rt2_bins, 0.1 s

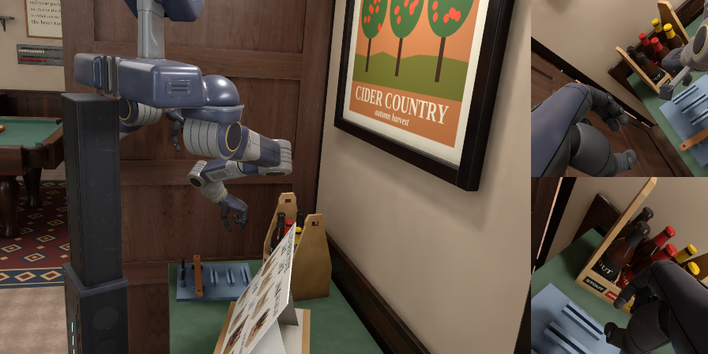R 393 160 202, 7 2 -100, 96 -28 7, 10, tips 15 29 123, 16 64 124, 6 44 73, -10 40 65, -21 39 59. L 303 363 443, 0 -1 -100, -87 50 0, 31, tips 15 -24 125, 24 -70 125, 7 -70 125, -10 -40 66, -22 -39 59. Base. Camera -406 -1053 788, 58 77 -27, 81 -59 6

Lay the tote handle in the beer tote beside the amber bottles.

0 114 132 116 129 128 122 204 128 128 128 128 128 128 128 128 128 128 128 128 128 128 128 128 128 128 128 128 128 173 128 128 128 128 128 128 128 128 128 128 128 128 128 128 128 128 128 128
